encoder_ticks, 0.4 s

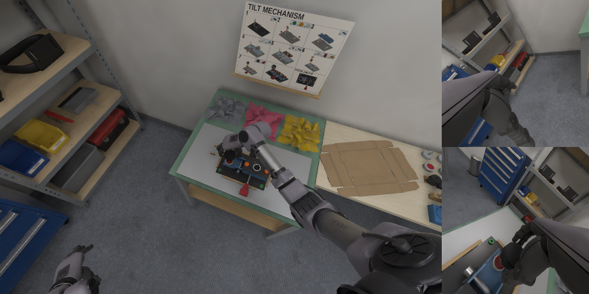R joints 15 17 82 43 -73 -51, 529 -317 870, 0 -2 -100, 70 72 -1, 62, tips 15 8 124, 24 85 125, 5 85 125, -11 40 66, -27 37 59. L joints -5 14 106 11 -63 4, 456 338 889, 0 0 -100, -100 0 0, 96, tips 15 12 123, 26 -105 124, 5 -106 125, -16 -106 122, -40 -102 103. Torso joints 571. Base. Head -36 60. Camera 214 -39 1668, 41 -29 -87, -58 -81 0
2220,2237,2981,2539,1219,1470,62,15,8,124,24,85,125,5,85,125,-11,40,66,-27,37,59,1986,2203,3250,2177,1334,2094,96,15,12,123,26,-105,124,5,-106,125,-16,-106,122,-40,-102,103,571,0,0,2048,1644,2732

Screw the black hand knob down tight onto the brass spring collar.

2456,2220,2631,2593,945,881,62,15,8,124,24,85,125,5,86,125,-11,40,65,-27,37,59,1986,2203,3250,2177,1334,2095,96,15,12,123,26,-105,124,5,-106,125,-16,-106,122,-40,-102,103,571,0,0,2048,1645,2732
